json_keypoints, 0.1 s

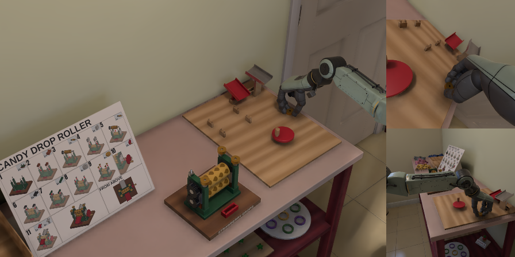R 638 -120 29, 0 0 -100, 100 1 0, 16, tips 20 39 148, 31 74 150, 7 74 150, -13 49 77. Base. Camera -197 1321 1358, 51 -56 -66, -74 -67 0
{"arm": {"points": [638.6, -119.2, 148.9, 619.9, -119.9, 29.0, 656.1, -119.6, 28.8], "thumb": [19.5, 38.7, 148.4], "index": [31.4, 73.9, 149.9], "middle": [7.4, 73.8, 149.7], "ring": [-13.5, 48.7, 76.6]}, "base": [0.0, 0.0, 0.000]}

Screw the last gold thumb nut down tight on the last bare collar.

{"arm": {"points": [638.5, -119.3, 151.3, 628.0, -119.9, 31.3, 648.4, -119.8, 31.3], "thumb": [24.4, 77.2, 130.4], "index": [27.9, 54.3, 142.1], "middle": [6.9, 55.2, 140.2], "ring": [-13.5, 48.7, 73.3]}}
